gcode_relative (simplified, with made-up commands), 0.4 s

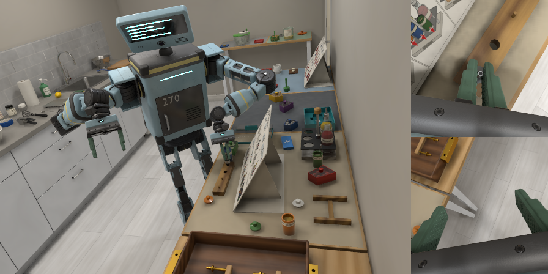R 518 -438 1199, 63 -13 -77, -19 -98 1, 90. L 432 50 924, 55 -20 -81, -35 -94 0, 8. Base. Camera 1569 -469 1682, -83 32 -45, 43 88 -17

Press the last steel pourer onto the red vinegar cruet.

T2 G91 G1 X7.6 Y12.3 Z83.2 A0.2 B0.3 C-0.1 S0.3
